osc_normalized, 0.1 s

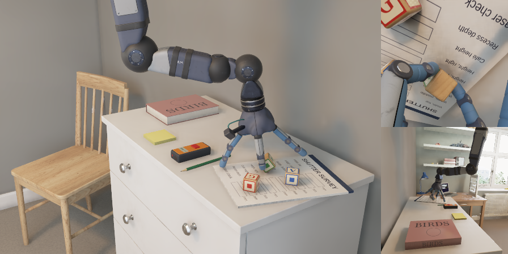R 349 -69 35, 19 -4 -98, 19 98 0, 30, tips 0 -22 146, 103 0 138, 0 24 146, -108 0 135. Base. Camera 69 -1095 556, 8 92 -38, 100 -9 0

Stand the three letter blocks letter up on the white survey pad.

[-0.018, -0.002, -0.014, 0.004, 0.044, 0.001, 0.80, 0.000, 0.000, 0.000, 0.000, 0.000, 0.000, 0.000, 0.000, 0.000, 0.000, 0.000, 0.000, 0.000, 0.000, 0.000]
